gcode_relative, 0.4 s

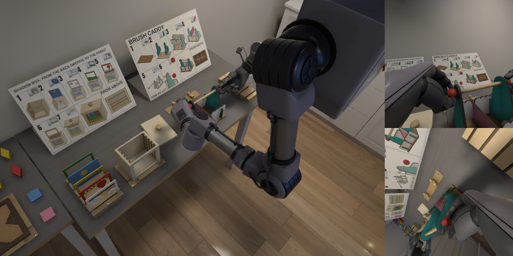R 398 -76 961, 5 100 1, 20 0 -98, 15, tips 14 32 124, 22 63 124, 5 61 125, -12 43 56, -28 40 51. L 404 110 963, 39 -62 -68, -87 0 -50, 15, tips 14 -32 124, 22 -64 125, 5 -60 125, -12 -43 56, -28 -40 51. Base. Camera -137 674 1828, 41 -46 -79, -70 -72 5

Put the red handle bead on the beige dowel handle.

T1 G91 G1 X1.3 Y-0.4 Z-0.1 A1.9 B44.4 C1.0 S0.2
T1 M100 (thumb) -0.4 -2.4 1.8
T1 M100 (index) 0.0 0.8 1.0
T2 G91 G1 X0.0 Y0.0 Z0.0 A0.0 B0.0 C0.0 S0.6
T2 M100 (thumb) -0.1 4.2 2.0
T2 M100 (index) 0.0 -2.1 1.1
T2 M100 (middle) 0.0 -1.9 0.3
